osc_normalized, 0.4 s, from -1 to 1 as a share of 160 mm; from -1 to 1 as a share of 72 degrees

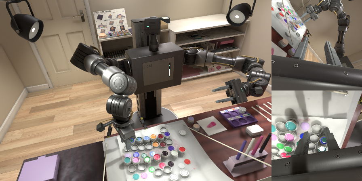R 572 -324 44, 0 -1 -100, -96 -27 0, 37. L 538 124 151, -3 -100 0, -71 2 71, 41. Base. Camera 1029 -355 623, -81 17 -57, 26 96 -8

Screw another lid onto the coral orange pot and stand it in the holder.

[0.001, 0.002, -0.138, 0.000, 0.000, 0.000, 0.33, 0.000, 0.000, 0.000, 0.000, 0.000, 0.000, 0.25, 0.000, 0.000, 0.000]
